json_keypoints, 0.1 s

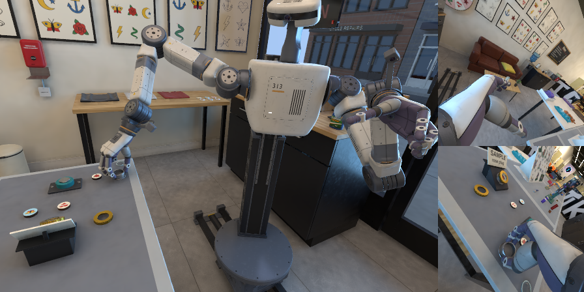R 312 -584 24, 0 0 -100, 79 -61 0, 31, tips 15 23 124, 24 68 125, 6 69 125, -10 40 62, -21 40 55. L 560 68 328, 52 -80 -29, -84 -53 -4, 96, tips 15 12 123, 21 -106 124, 4 -106 125, -13 -107 122, -28 -104 102. Base. Camera 969 -234 449, -91 -1 -41, -4 100 7
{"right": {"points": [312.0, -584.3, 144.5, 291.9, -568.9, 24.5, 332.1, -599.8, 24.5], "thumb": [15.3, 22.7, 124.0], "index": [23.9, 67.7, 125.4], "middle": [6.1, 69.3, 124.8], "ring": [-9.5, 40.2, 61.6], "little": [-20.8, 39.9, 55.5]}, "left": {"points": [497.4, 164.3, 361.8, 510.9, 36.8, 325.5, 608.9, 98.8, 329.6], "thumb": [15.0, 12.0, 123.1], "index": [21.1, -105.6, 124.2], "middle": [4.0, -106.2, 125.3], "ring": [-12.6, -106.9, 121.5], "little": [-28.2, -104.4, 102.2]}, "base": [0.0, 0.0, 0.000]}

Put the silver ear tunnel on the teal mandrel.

{"right": {"points": [314.6, -590.8, 160.5, 299.4, -581.4, 40.5, 329.9, -600.2, 40.5], "thumb": [17.0, 38.2, 120.2], "index": [22.7, 59.0, 123.4], "middle": [6.0, 61.7, 122.3], "ring": [-9.5, 40.2, 58.6], "little": [-20.8, 39.9, 53.4]}, "left": {"points": [497.3, 164.5, 361.8, 510.9, 37.0, 325.5, 608.8, 99.0, 329.7]}, "base": [0.1, 0.1, 0.000]}
